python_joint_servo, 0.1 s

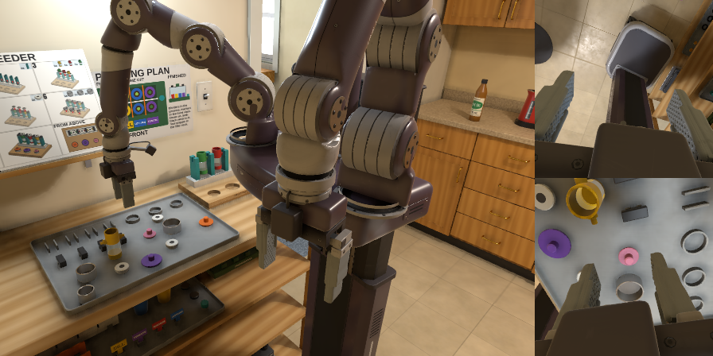R joints 40 45 9 113 -3 13 -41, 334 -418 1037, -1 -1 -100, 8 -100 1, 52. L joints 17 -12 27 129 0 36 0, 280 255 1214, -1 0 -100, 29 -96 0, 94. Torso joints 915. Base. Camera 551 548 1538, -54 -73 -42, -81 58 3
right.servo_j([0.691, 0.783, 0.156, 1.973, -0.049, 0.229, -0.724])
right.gripper.move(0.052)
left.servo_j([0.297, -0.204, 0.473, 2.250, -0.004, 0.626, 0.004])
left.gripper.move(0.094)
torso.move(0.915)
base.move(0.000, 0.000, 0.000)

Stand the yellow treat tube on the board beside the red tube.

right.servo_j([0.572, 0.882, 0.153, 1.866, -0.017, 0.238, -0.626])
left.servo_j([0.298, -0.203, 0.473, 2.250, -0.003, 0.627, 0.002])
